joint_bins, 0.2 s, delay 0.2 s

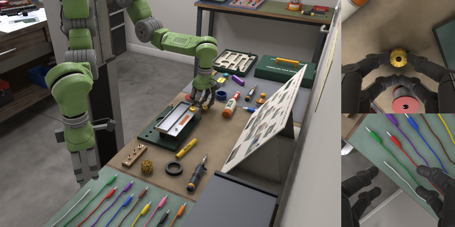R joints 50 -25 70 68 118 150 110, 320 -479 993, 0 0 -100, 75 -66 0, 56, tips 18 -36 147, 18 36 147, -18 36 147, -18 -36 146. L joints -12 -38 66 68 140 118 -146, 390 129 880, 0 0 -100, -48 -88 0, 19, tips 18 18 146, 18 -17 146, -18 -6 142, -18 6 142. Torso joints 815. Base. Camera 792 -871 1551, -40 73 -56, 87 49 1

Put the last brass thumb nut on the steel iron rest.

128 128 128 128 128 128 128 112 128 128 128 128 128 128 128 128 128 128 128 128 108 129 144 127 110 156 143 11 128 131 129 128 125 130 128 125 129 128 131 129 128 128 128 128
